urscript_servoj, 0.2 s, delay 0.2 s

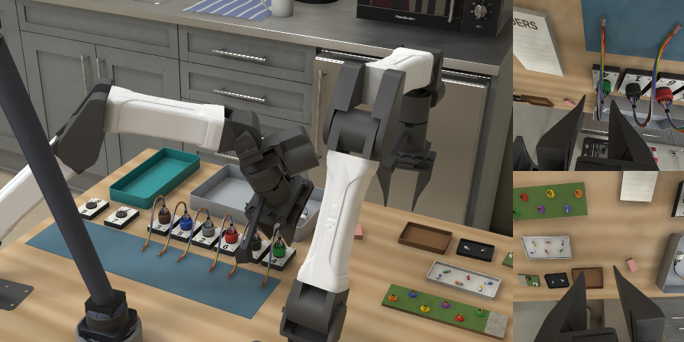R joints -11 27 71 84 91 -12, 391 -374 124, -3 0 -100, -2 100 0, 45. L joints 68 47 54 55 117 47, 304 -177 58, 55 -16 -82, 26 96 -1, 39. Camera -740 -488 778, 83 28 -47, 33 -95 1
servoj([-0.1873, 0.4661, 1.2407, 1.4658, 1.5802, -0.2091]) # right
rq_move(102) # right
servoj([1.1860, 0.8289, 0.9507, 0.9583, 2.0342, 0.8272]) # left
rq_move(122) # left

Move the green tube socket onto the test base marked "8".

servoj([1.1638, 0.8779, 0.9736, 0.8826, 2.0282, 0.8072]) # left
rq_move(133) # left
